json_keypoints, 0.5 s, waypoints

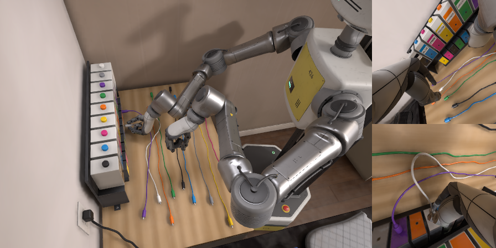R 809 19 57, 92 -18 -35, -17 62 -77, 2, tips 16 38 134, 17 62 136, 7 49 67, -11 47 60. L 579 216 197, -7 25 -96, -97 -26 0, 11, tips 15 -31 134, 17 -70 136, 7 -47 81, -11 -43 71. Base. Camera 568 691 966, -2 -61 -79, -100 -3 4
{"right": {"points": [698.8, 40.1, 99.7, 810.9, 11.9, 65.7, 807.1, 25.2, 49.1], "thumb": [16.4, 37.8, 134.1], "index": [17.1, 62.3, 135.6], "middle": [7.2, 48.8, 67.5], "ring": [-10.7, 47.0, 60.0]}, "left": {"points": [587.4, 185.2, 312.7, 564.1, 211.6, 196.9, 594.2, 219.7, 196.8], "thumb": [15.3, -31.1, 134.2], "index": [16.7, -69.7, 135.5], "middle": [7.0, -47.2, 80.5], "ring": [-10.7, -43.1, 71.1]}, "base": [0.0, 0.0, 0.000]}

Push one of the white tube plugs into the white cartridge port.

{"right": {"points": [703.2, 40.5, 100.2, 815.2, 12.9, 65.6, 811.7, 25.2, 50.3], "thumb": [21.5, 54.9, 128.6], "index": [20.1, 44.9, 129.1], "middle": [7.1, 48.5, 68.1], "ring": [-10.7, 47.1, 60.0]}, "left": {"points": [587.7, 185.4, 312.5, 564.2, 211.7, 196.7, 594.4, 219.8, 196.7], "thumb": [15.2, -31.0, 134.2], "index": [16.6, -70.5, 135.6], "middle": [6.9, -46.5, 80.1], "ring": [-11.0, -43.3, 71.1]}}
